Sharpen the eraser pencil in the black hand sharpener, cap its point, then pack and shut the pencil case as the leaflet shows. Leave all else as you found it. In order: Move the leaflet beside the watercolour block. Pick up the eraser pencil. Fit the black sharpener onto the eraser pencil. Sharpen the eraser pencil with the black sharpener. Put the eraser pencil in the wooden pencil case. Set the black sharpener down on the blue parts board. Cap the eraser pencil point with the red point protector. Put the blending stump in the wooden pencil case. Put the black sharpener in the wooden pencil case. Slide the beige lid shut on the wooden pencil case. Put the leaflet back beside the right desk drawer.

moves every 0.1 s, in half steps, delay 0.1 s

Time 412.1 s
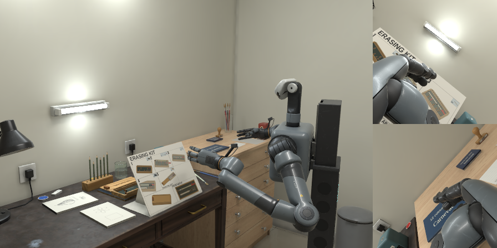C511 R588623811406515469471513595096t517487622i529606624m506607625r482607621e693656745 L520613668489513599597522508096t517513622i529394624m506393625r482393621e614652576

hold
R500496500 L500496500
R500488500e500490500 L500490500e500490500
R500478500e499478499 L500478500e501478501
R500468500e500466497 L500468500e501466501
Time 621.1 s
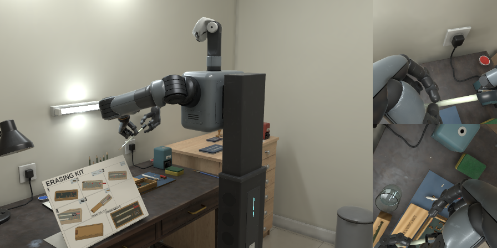C511 R441602766443547433544587523025t517518623i526575625m506544575r487540567e542571761 L429611752563574523571457443000t516463607i524448609m506455566r487458559e420557635

R504496494504500505500 Lt504487493i499514489
R508492488515498513500
R510492487530490528500
R510492489544478544500
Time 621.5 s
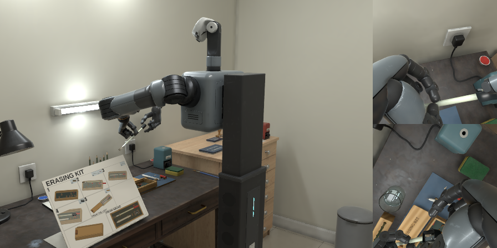C511 R441602764441548435537588531025t517518623i526575625m506544575r487540567e546572761 L429612752563574523570457443000t516463607i524448609m506455565r486457558e420557635

R508494492558468555500
R505498498568458564500 Lt504487494m500500499r500500499
R502500499571452567500
R501502502571450567500e580518478
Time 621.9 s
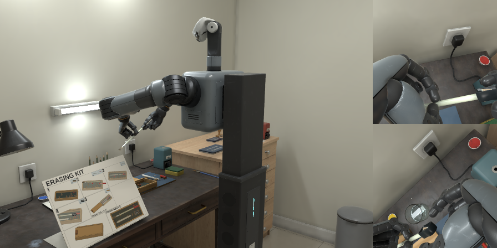C511 R442601763437550440487569571025t517518623i526575625m506544575r487540567e563577759 L429611752563574523570457443000t516463607i524448609m506455564r486457557e420557635

R499502503571448567500
R500502504571448567500t500502500i500498500
R496502506562452560500t500503500i500497500
R494502505550462548500t500508499i499492499m500500498r500501498
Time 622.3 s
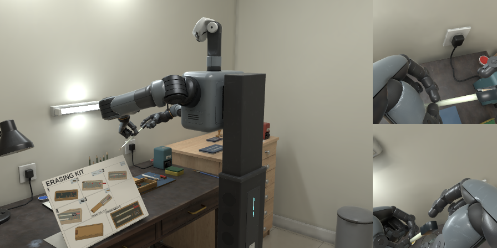C511 R442601763437550441435507576024t517519623i526574625m506544575r487540567e577579755 L429611752563574523571457443000t516463607i524448609m506455564r486457557e420557635

R496500511531480530500t500501500i500499500m500499500r500501500
Rt500506499i499494499m500500499r500500499
Rt500498501i500503501m500500501r500500501
hold
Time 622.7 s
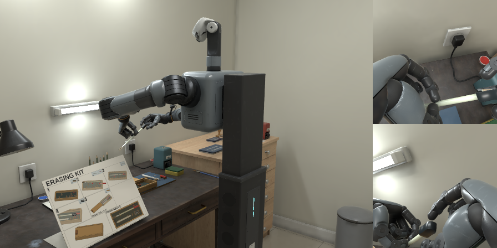C511 R441601764436550442426481565015t517524623i525568624m506544574r487541566e578571761 L429612752563574523571457443000t516463607i524448609m506455564r486457557e420557635

Rt500500501i500499501r500500501
R499498498503502497500t500505500i499494500
R499496498504502494500t500505499i499495499
R500496500502502495500t500503500i500497500
